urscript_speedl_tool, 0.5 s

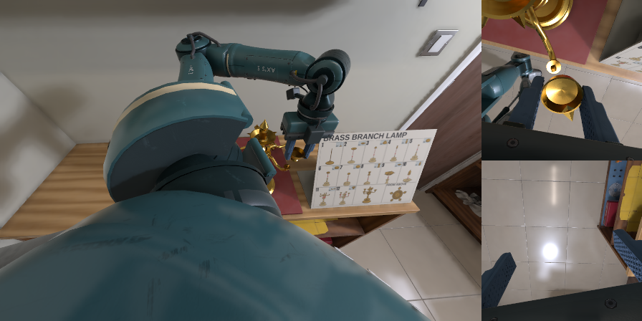R 322 129 -127, 0 100 0, -32 0 95, 110. L 154 320 304, 0 100 -1, 100 0 9, 40. Base. Head 72 49. Camera 617, 0 75 66, 100 0 0

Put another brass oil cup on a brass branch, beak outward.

speedl(in_tool([0.000, 0.000, 0.000, 0.00, 0.00, 0.00]), a=5) # right
rq_move(0) # right
speedl(in_tool([-0.025, -0.001, 0.010, 0.00, 0.01, -0.08]), a=5) # left
rq_move(252) # left
set_base([0.000, 0.000, 0.000])
set_head([0.00, 0.00])
